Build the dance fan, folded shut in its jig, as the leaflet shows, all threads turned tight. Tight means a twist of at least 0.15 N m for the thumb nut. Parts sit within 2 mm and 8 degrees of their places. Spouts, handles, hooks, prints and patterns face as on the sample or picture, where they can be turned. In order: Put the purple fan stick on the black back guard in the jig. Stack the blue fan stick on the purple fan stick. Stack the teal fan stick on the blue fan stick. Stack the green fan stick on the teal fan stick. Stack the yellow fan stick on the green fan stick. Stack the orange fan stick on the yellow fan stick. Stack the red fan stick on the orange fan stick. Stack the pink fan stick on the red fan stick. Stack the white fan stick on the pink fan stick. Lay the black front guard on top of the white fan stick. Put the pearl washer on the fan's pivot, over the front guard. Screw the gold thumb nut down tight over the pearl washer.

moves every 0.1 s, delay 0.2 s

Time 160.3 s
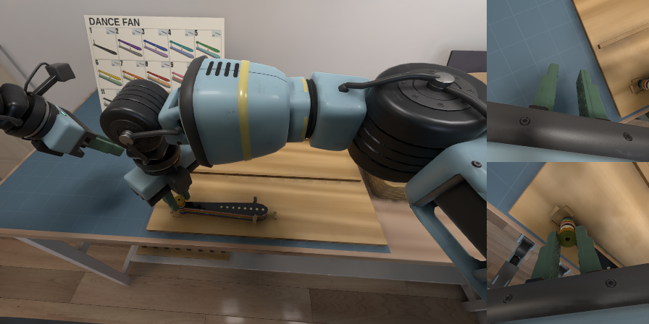C549 R468596305500600500581500559021e544535293 L432581328531587539578500437024e361543252

R500500500499555500500
R500500500499555500500
R500500500500555500500
R500500500500555500500
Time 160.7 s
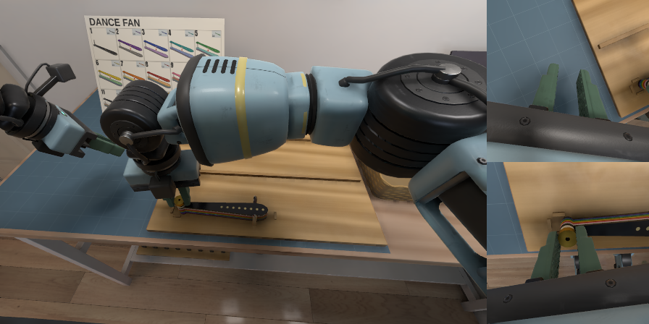C549 R468596305500600500600500490021e544532292 L432582328531587539578500437024e361543252

R500500499500555500500
R500500500500555500500
R500500500500556501500
R500500500500551501500
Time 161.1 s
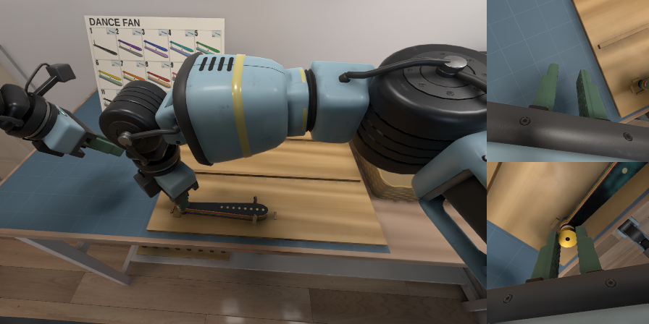C549 R468596305501600500559500419021e543530292 L432582328531587539578500437024e361543252

R500500500499532501500
hold
R500500500500502500500
hold
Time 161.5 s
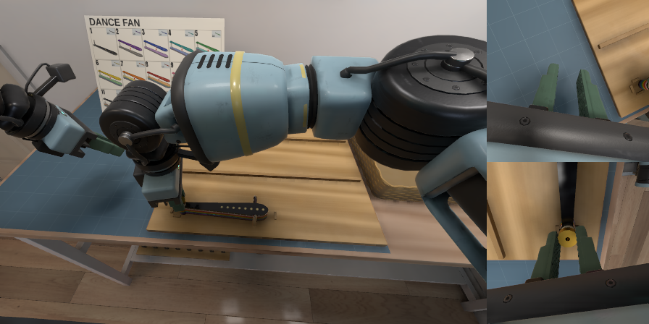C549 R468596305500600500514500401021e543529292 L432582328531587539578500437024e361543252

hold
R500500500500499500510
R500500500500500500509
R500500500500500500500
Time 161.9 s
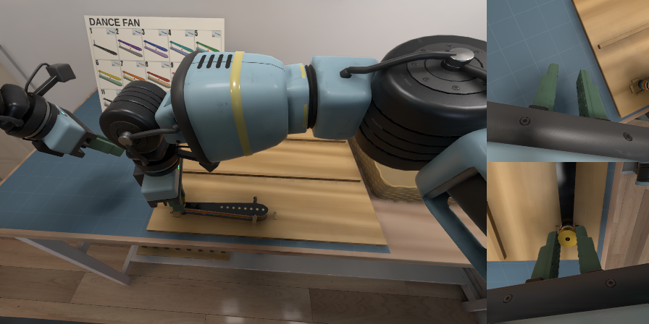C549 R468596305500600500514500401022e543529292 L432582328531587539578500437024e361543252

hold
R500500500500496500500
R500500500500477500500
R500500500500456500500
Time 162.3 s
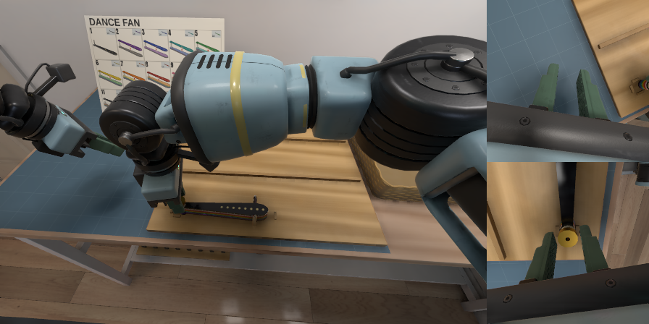C549 R468596305500600500521500402030e543529292 L432582328531587539578500437024e361543252

R501500500500447500500
R501500500500445500500
R500500500501445500500
R499500500501445500500
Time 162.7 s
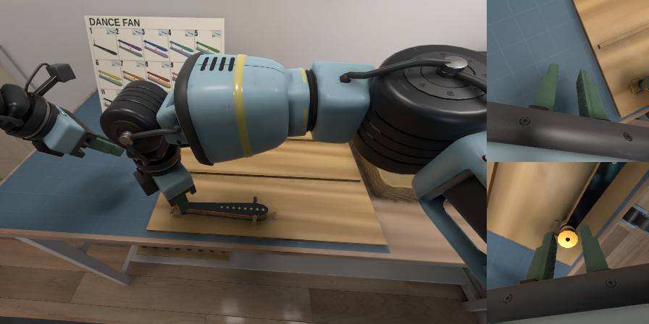C549 R468596305500600500579500438030e544532292 L432582328531587539578500437024e361543252

R500500500500445500500
R500500501500445500500
R500500501500446500500
R500500500500446500500
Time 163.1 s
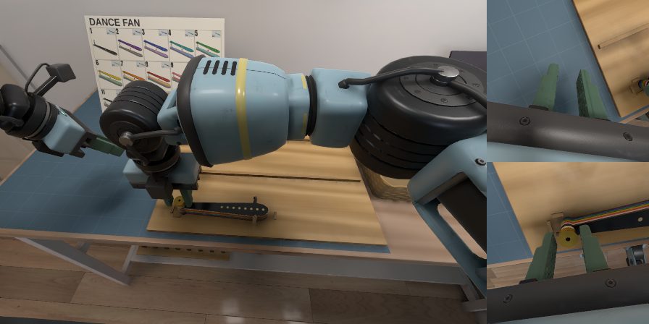C549 R468596305500600500596500527030e544534293 L432582328531587539578500437024e361543252

R500500499500445500500
R500500500500445500500e501501500
R500500500500445501500
R500499500501445501500
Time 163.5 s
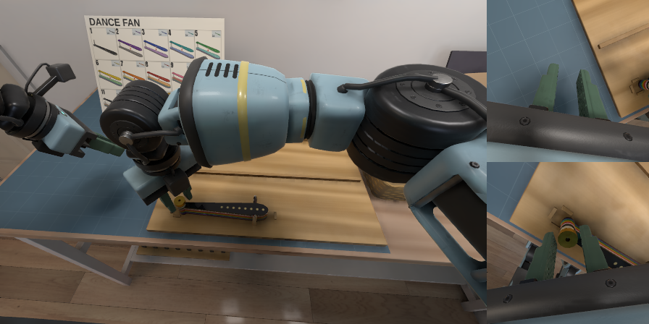C549 R468596305500600500554500584030e544535293 L432582328531587539578500437024e361543252

R500500500501445500500
R500500500500446500500
R499500500500446500500
R500500500501445500500
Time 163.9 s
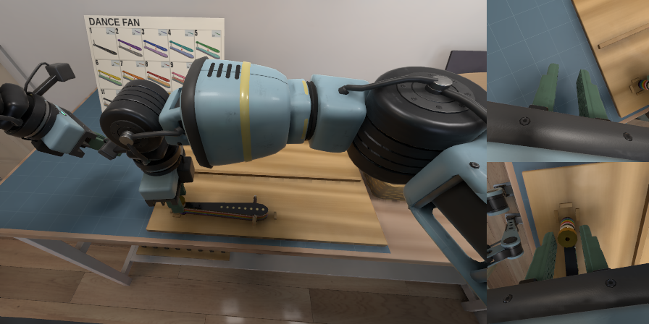C549 R468596305500600500473500596030e544536293 L432581328531587539578500437024e361543252

R500500500501445500500
R500500500500445500500
R500500500500445500500
R500500500500445500500
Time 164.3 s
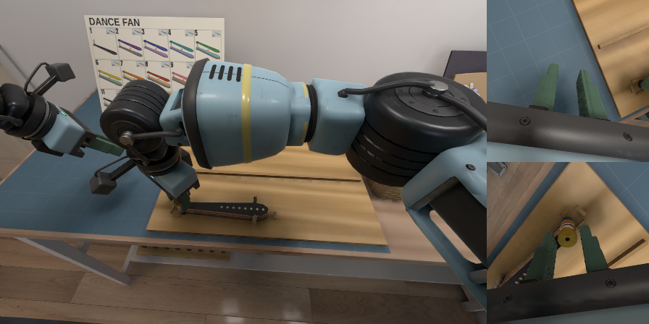C549 R468596305500600500411500545030e544538293 L432581328531587539578500437024e361543252

R500500500501446500500
R500500500501446500500
R500500500500444499500
R500500500500445499500
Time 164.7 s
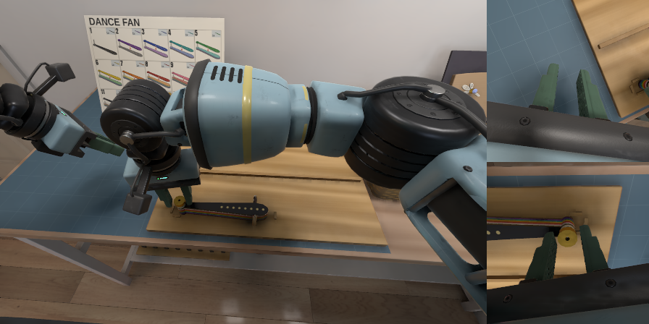C549 R468596305500600500407500465030e545539293 L432581328531587539578500437024e361543252

R500500500500445500500e500498500
R500500500500448500500
R500500500501468500500
hold
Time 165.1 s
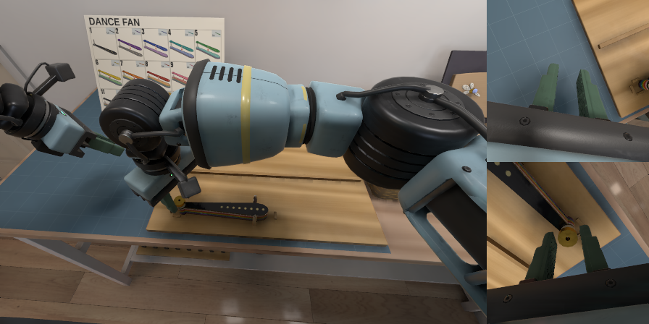C549 R468596305500600500462500408030e544538293 L432581328531587539578500437024e361543252

hold
R500500500500500500495
hold
R500500500500500500495
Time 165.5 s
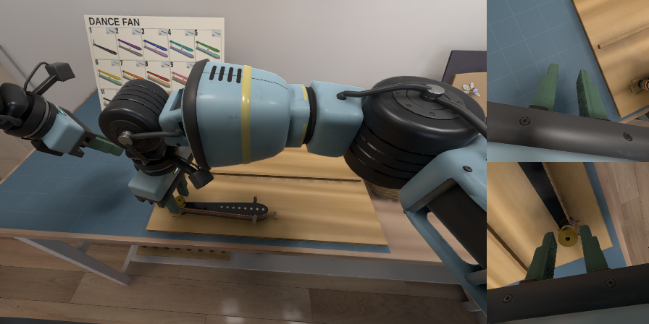C549 R468596304500600500471500404027e544538293 L432581328531587539578500437024e361543252

R500500500500501500495
hold
R500500500500500500495
hold
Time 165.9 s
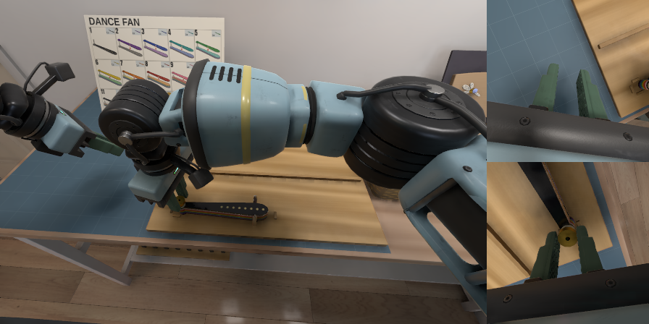C549 R468596304500600500471500404022e544538293 L432581328531587539578500437024e361543252

hold
R500500500500504500500
R500500500499523500500
R500500500499544500500
R500500500500553500500
R500500500500555500500
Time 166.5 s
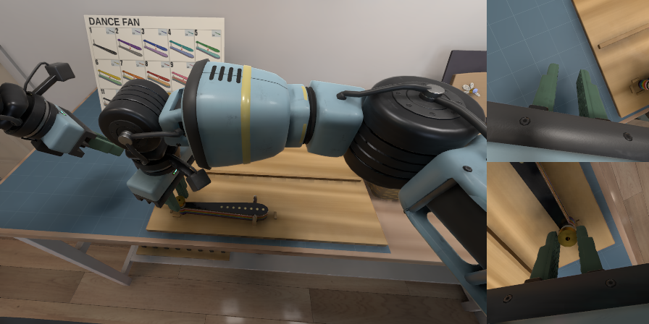C549 R468596305500600500449500414022e544538293 L432581328531587539578500437024e361543252

R500500500500554501500
R500500500499555501500
R500500500499555501500
R500500500500556501500
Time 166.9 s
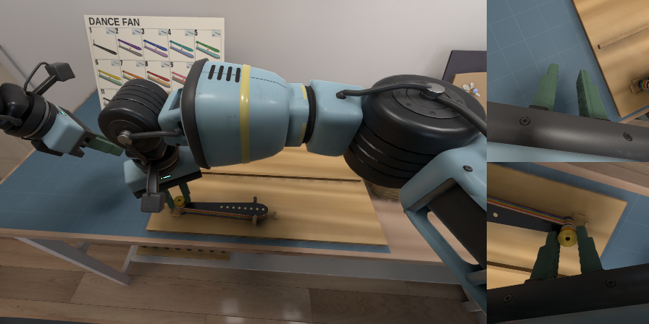C549 R468596305501600500401501489022e544538293 L432581328531587539578500437024e361543252

R499501500500555501500
R499501500500555501500e500496500
R499500500500554501500
R499500500500555501500
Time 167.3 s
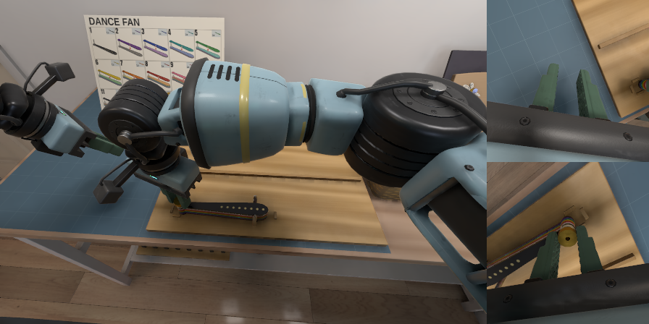C549 R468596305501600500419501559022e544537293 L432581328531587539578500437024e361543252

R500500500500556501500
R500500500500555501500
R500500500500554500500
R500500500500555500500
